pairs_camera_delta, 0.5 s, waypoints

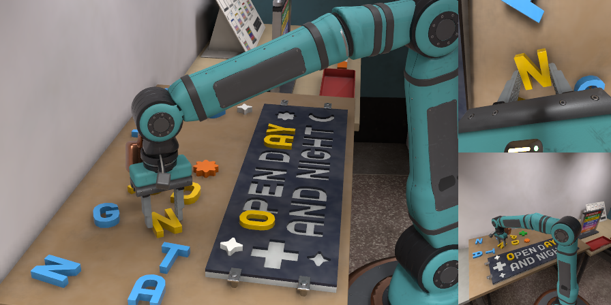R -129 128 1242, 1 88 47, -92 19 -34, 51. Base. Camera 718, 0 -88 -47

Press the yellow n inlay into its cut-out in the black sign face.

position x=+5 y=-29 z=-11 rotation rx=+0.0 ry=-0.2 rz=+0.2 grip=-10 | base forward=+0 left=+0 turn_left=+0.0
